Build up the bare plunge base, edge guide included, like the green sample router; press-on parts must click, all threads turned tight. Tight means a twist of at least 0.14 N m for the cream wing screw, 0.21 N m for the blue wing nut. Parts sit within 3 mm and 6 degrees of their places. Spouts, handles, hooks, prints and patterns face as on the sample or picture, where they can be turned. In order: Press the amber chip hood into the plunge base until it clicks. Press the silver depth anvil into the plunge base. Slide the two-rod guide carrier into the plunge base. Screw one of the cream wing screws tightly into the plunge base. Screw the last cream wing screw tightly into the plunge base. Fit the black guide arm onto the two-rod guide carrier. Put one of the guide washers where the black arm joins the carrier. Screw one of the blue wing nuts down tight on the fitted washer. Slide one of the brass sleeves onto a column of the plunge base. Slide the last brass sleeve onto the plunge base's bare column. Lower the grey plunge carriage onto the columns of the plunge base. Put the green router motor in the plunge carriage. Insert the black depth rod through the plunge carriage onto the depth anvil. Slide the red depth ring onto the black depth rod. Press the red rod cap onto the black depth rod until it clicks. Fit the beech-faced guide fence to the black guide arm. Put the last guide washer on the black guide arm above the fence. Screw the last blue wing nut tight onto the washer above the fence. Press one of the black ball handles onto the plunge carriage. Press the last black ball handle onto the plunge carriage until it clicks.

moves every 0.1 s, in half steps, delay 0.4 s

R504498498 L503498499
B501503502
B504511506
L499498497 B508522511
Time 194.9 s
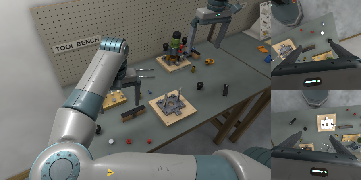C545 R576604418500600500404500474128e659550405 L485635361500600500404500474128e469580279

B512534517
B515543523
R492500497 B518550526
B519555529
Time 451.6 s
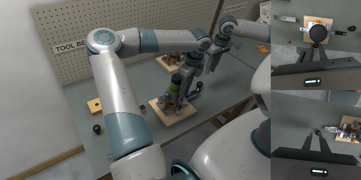C545 R605653438500600500412500453031e683594407 L557645390500600500573500568022e477569363

L499510499
hold
hold
hold
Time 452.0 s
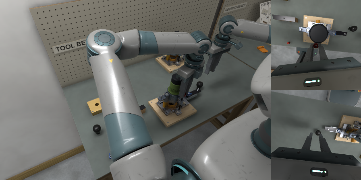C545 R605653438500600500412500453031e683594407 L557647390500600500573500568022e477570363

L499500496
hold
hold
L500508497
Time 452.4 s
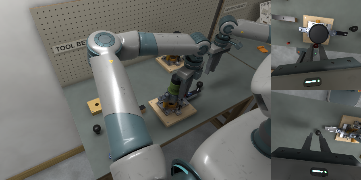C545 R605653438500600500412500453031e683594407 L557648390500600500573500568022e477571364

L500520497
L499530496
L497534497
L497532497
L499530496
L499522496
hold
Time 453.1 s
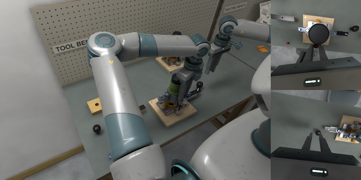C545 R605653438500600500412500453031e683594407 L557650390500600500573500568022e477572364

hold
hold
hold
L500500497500500500511
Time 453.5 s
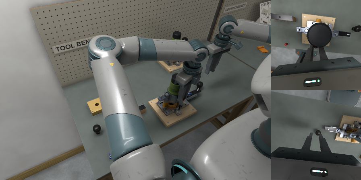C545 R605653438500600500412500453031e683594407 L557655390500600500573500568022e477575365

hold
L500500497
Le503496500
L499490499
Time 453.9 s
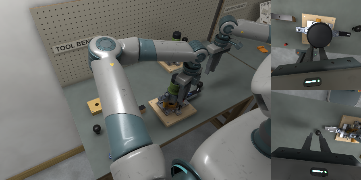C545 R605653438500600500412500453031e683594407 L557656390500600500573500568028e477576365

L499474499
L499448499
L499418499
L488416484
L460444460e460464474
